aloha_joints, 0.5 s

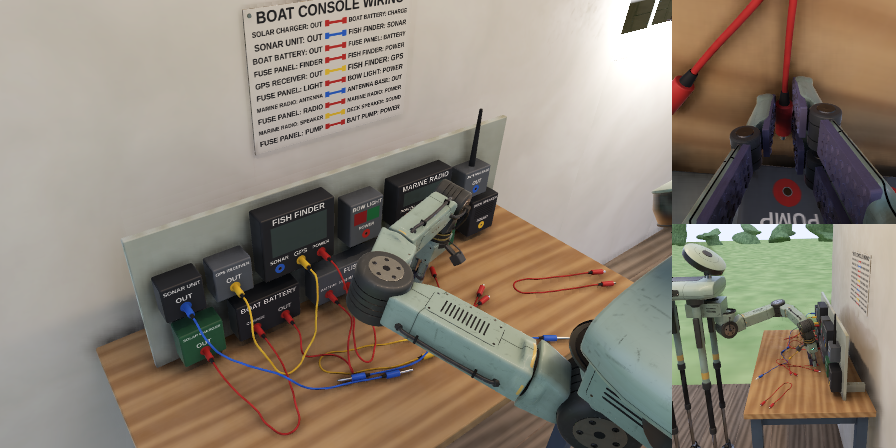R joints -32 102 92 103 -89 -89 -85, 741 -132 21, 18 14 -97, -26 96 9, 11. Torso joints 610. Base. Camera 52 596 853, 67 -48 -56, -58 -82 1
[-0.566, 1.781, 1.607, 1.801, -1.549, -1.562, -1.486, 0.10, 0.610, 0.000, 0.000, 0.000]

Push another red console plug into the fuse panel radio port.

[-0.594, 1.794, 1.570, 1.808, -1.575, -1.578, -1.458, 0.00, 0.610, 0.000, 0.000, 0.000]
